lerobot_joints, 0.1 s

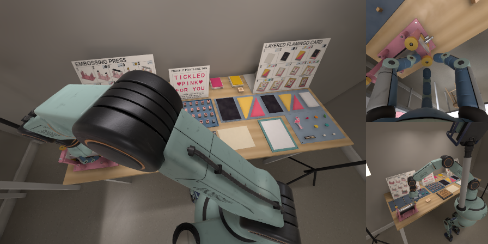R joints -65 41 78 -8 58 -134, 235 538 140, -1 -1 -100, -92 -40 2, 31, tips 0 -24 146, 21 12 146, -21 12 146. Torso joints 267. Base. Camera 37 201 694, 47 -7 -88, -14 -99 0
{"j1.pos": -65.0, "j2.pos": 41.2, "j3.pos": 78.0, "j4.pos": -8.2, "j5.pos": 58.2, "j6.pos": -134.3, "grip.pos": 22, "thumb_x.pos": 0.0, "thumb_y.pos": -23.6, "thumb_z.pos": 146.4, "index_x.pos": 20.8, "index_y.pos": 11.5, "index_z.pos": 146.1, "middle_x.pos": -20.8, "middle_y.pos": 11.8, "middle_z.pos": 146.4, "t1.pos": 267.2, "forward.pos": 0.0, "left.pos": 0.0, "turn_left.pos": 0.0}

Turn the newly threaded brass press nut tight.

{"j1.pos": -65.0, "j2.pos": 41.4, "j3.pos": 78.5, "j4.pos": -8.4, "j5.pos": 57.3, "j6.pos": -160.5, "grip.pos": 23, "thumb_x.pos": 0.0, "thumb_y.pos": -23.7, "thumb_z.pos": 146.1, "index_x.pos": 20.7, "index_y.pos": 11.2, "index_z.pos": 145.6, "middle_x.pos": -20.8, "middle_y.pos": 11.6, "middle_z.pos": 145.8, "t1.pos": 267.2, "forward.pos": 0.0, "left.pos": 0.0, "turn_left.pos": 0.0}
